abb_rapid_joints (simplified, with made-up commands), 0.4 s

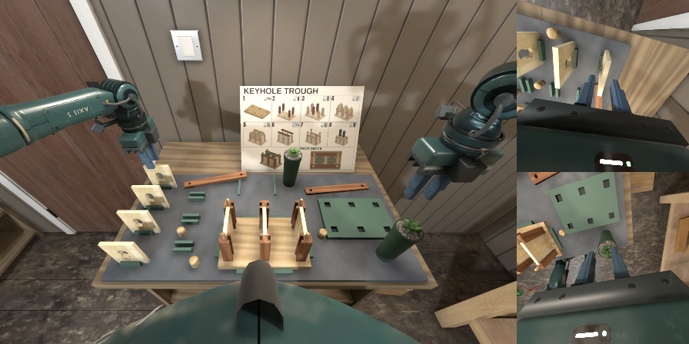R joints 96 74 -89 119 -85 95 -135, 378 -325 230, -1 0 -100, 0 -100 0, 28. L joints 87 41 -96 63 -88 81 -68, 580 322 133, 0 0 -100, 100 0 0, 28. Torso joints 445. Base. Head 0 45. Camera 111 0 555, 71 0 -71, 0 -100 0
T_ROB_R: MoveAbsJ [95.7,74.2,-88.9,118.9,-85.3,95.3,-135.1], v10, fine, tool0;
T_ROB_R: g_MoveTo 28.1;
T_ROB_L: MoveAbsJ [87.0,40.9,-96.3,63.1,-88.1,81.4,-67.5], v10, fine, tool0;
T_ROB_L: g_MoveTo 28.1;
Set_torso [444.7];
Set_base [0.0,0.0,0.0];
Set_head [0.1,45.0];

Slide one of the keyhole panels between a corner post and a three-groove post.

T_ROB_L: MoveAbsJ [84.7,39.8,-96.3,60.8,-88.0,79.7,-68.7], v60, fine, tool0;
Set_base [-0.2,0.2,0.0];
